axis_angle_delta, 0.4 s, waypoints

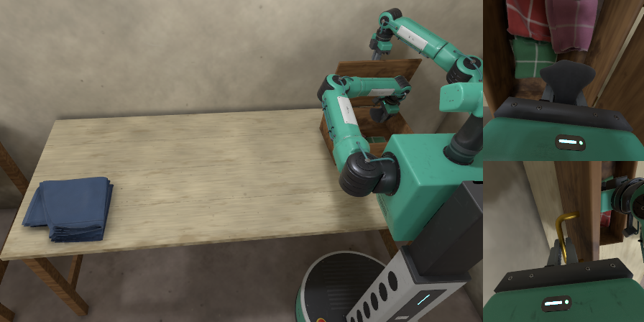R 772 -41 369, 0 0 -100, -100 -5 0, 10. L 640 -100 156, 19 1 -98, 98 7 19, 29. Base. Camera -552 677 1169, 67 -6 -74, -6 -100 3

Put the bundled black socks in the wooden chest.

right position: 0.0 -0.1 0.2; rotation: 0.36 -0.30 0.88 0.2; gripper: 0.7
left position: 3.0 -3.6 -6.9; rotation: -0.23 -0.91 -0.33 0.8; gripper: 2.8
base: 0.0 0.0 0.0
